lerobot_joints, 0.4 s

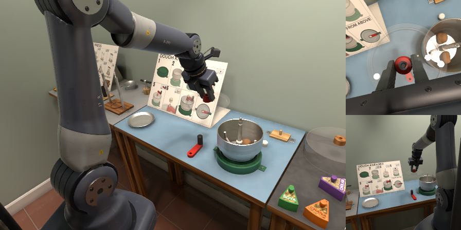R joints 23 21 93 -2 42 4, 505 -197 1014, 37 -18 -91, -45 -89 0, 31. Torso joints 474. Base. Camera -202 -328 1390, 79 30 -53, 29 -95 -11
{"j1.pos": 23.3, "j2.pos": 20.6, "j3.pos": 93.2, "j4.pos": -1.7, "j5.pos": 42.0, "j6.pos": 4.5, "grip.pos": 28, "t1.pos": 474.2, "forward.pos": 0.0, "left.pos": 0.0, "turn_left.pos": 0.0}

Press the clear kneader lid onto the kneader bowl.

{"j1.pos": 35.7, "j2.pos": 22.0, "j3.pos": 91.5, "j4.pos": 0.7, "j5.pos": 42.4, "j6.pos": -0.5, "grip.pos": 0, "t1.pos": 474.2, "forward.pos": 0.1, "left.pos": 0.1, "turn_left.pos": 0.0}
